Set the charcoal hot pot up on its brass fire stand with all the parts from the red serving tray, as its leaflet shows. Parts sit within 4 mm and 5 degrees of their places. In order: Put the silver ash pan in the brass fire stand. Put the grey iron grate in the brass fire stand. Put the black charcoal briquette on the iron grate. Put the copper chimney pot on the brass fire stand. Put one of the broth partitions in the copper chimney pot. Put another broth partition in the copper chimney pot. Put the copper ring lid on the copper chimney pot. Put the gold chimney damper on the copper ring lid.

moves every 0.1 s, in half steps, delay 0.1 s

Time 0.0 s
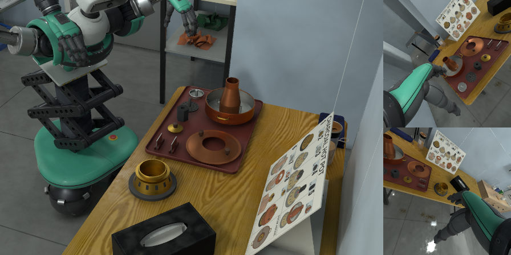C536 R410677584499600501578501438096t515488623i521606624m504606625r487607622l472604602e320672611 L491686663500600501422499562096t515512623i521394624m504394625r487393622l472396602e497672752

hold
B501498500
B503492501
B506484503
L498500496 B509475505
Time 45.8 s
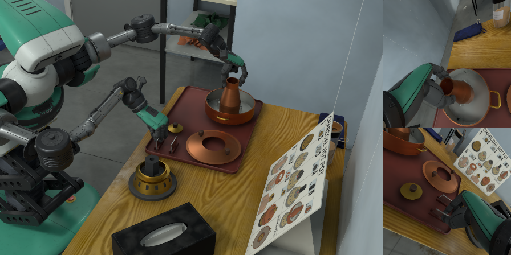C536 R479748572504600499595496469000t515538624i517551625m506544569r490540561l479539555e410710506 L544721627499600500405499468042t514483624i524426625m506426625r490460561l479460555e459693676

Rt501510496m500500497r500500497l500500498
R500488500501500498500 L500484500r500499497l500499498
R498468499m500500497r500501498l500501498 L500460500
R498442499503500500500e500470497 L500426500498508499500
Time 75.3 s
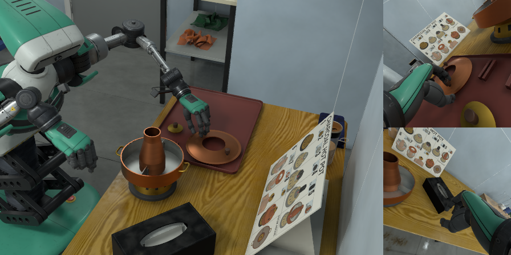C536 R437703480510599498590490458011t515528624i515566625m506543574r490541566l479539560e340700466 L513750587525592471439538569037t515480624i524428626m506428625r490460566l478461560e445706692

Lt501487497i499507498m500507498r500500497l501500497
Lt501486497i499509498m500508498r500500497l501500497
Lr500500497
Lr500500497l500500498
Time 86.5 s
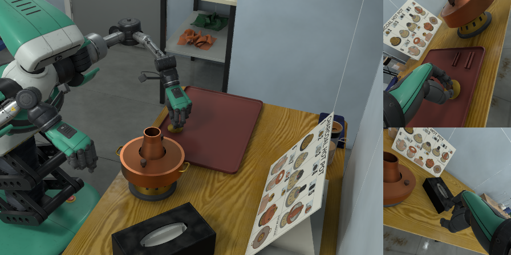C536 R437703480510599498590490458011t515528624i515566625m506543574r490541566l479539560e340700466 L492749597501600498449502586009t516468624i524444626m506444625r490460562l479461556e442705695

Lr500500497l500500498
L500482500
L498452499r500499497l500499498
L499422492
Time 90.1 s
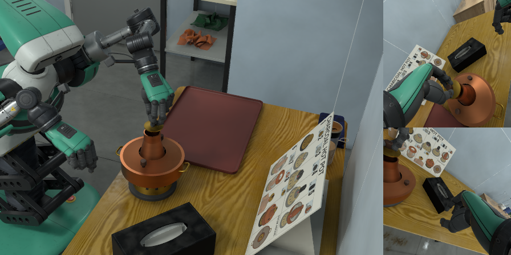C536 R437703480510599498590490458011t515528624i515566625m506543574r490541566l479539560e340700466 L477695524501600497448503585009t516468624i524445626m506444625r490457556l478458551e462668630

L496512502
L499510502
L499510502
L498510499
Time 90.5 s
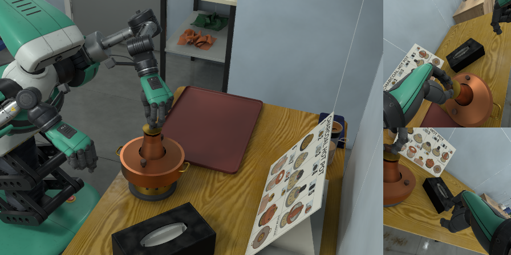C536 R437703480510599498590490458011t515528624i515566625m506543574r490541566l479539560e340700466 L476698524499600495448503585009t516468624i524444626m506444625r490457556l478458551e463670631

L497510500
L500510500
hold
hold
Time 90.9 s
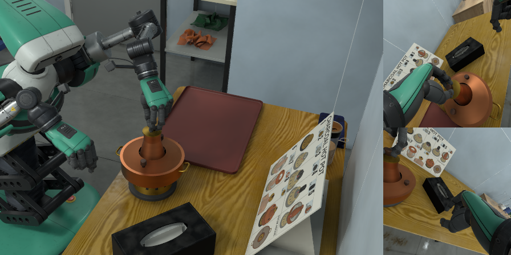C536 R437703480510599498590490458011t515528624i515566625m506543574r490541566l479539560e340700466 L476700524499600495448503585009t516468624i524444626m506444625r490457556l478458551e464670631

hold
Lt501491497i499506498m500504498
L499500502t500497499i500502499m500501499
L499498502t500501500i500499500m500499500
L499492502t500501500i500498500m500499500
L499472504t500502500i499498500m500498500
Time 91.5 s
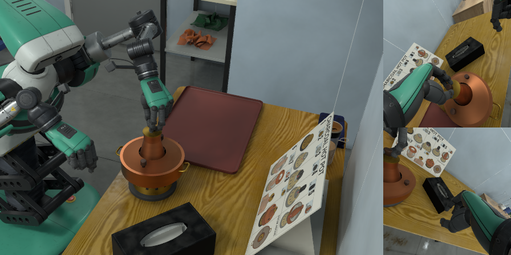C536 R437703480510599498590490458011t515528624i515566625m506543574r490541566l479539560e340700466 L476700524499600495448503585010t516469624i525444626m507443625r490457556l478458551e464670631

L497448513t500502500i500498500m500498500e489480504
L491442541t500505500i500493500m500492500r500501501l500501501e489480530
L485452570t500510500i500486500m500487500r500503503l500501504e492488562
L484472594t499508500m500488500r500502506l500501503
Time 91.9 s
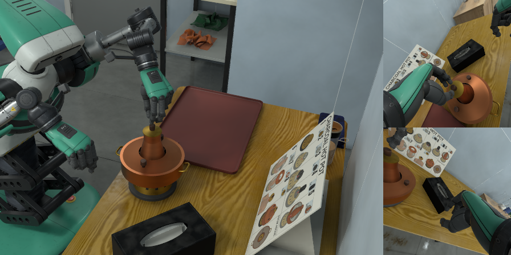C536 R437703480510599498590490458011t515528624i515566625m506543574r490541566l479539560e340700466 L475692527499600495448503585017t516472624i524440626m507440625r490458556l478459551e462668633

L484482602500502503500t499504500l501501506e502520585
L482490603t499500500r500500503e504534582
L482490603r500500502l501501504
L482490603r500500502l500500502
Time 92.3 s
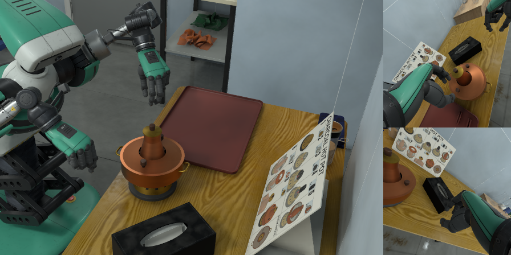C536 R437703480510599498590490458011t515528624i515566625m506543574r490541566l479539560e340700466 L472688544499600495448504586036t515480624i524428626m507428625r490460562l479460556e462671650

L482488598r500500502l500500501e490538574
L484492582r500500502
L490496558r500500502
L495496532
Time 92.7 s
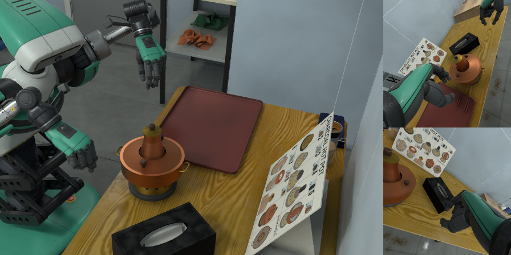C536 R437703480510599498590490458011t515528624i515566625m506543574r490541566l479539560e340700466 L469686564499600495448504586036t515479624i524428626m507428625r490460564l479461559e460678665

hold
hold
hold
hold
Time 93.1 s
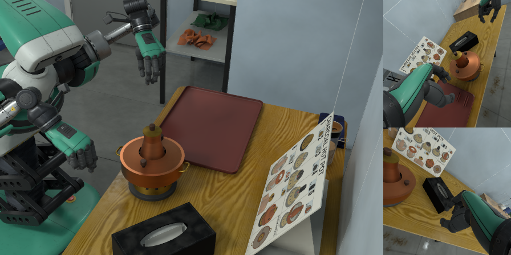C536 R437703480510599498590490458011t515528624i515566625m506543574r490541566l479539560e340700466 L468686570499600495449503586036t515479624i524428626m507428625r490460566l479461559e459679668

hold
hold
hold
hold
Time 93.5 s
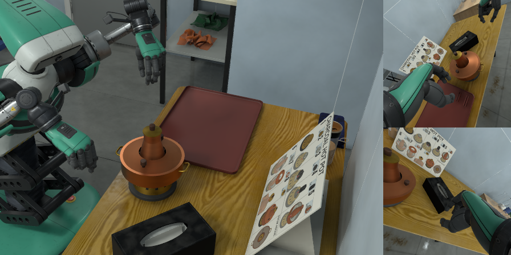C536 R437703480510599498590490458011t515528624i515566625m506543574r490541566l479539560e340700466 L468686570498600496449503586036t515479624i524428626m507428625r490460566l479461559e460679668

hold
hold
hold
hold
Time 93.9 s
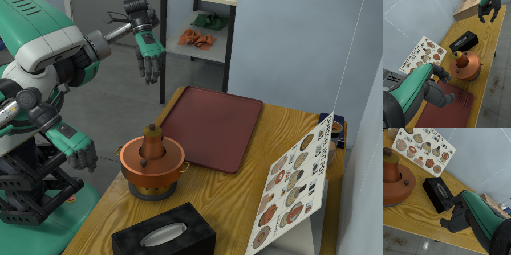C536 R437703480510599498590490458011t515528624i515566625m506543574r490541566l479539560e340700466 L468686570498600496449503586036t515479624i524428626m507428625r490460566l479461559e460679668

done
